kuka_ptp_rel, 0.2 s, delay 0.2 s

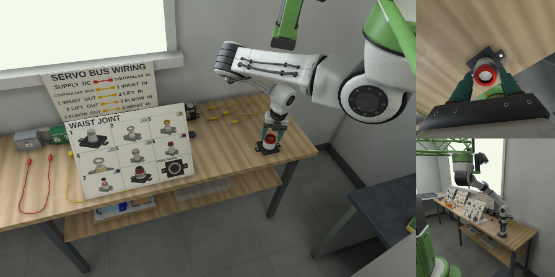R joints -65 78 129 93 -73 -53 135, 687 133 73, 0 0 -100, 13 -99 0, 59. Torso joints 535. Base. Camera -173 212 895, 67 16 -72, 27 -96 4

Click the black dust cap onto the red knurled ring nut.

PTP_REL {A1 -0.98, A2 -0.66, A3 -2.44, A4 -3.38, A5 -1.32, A6 -1.33, A7 -7.93}
GRIP(54.3)
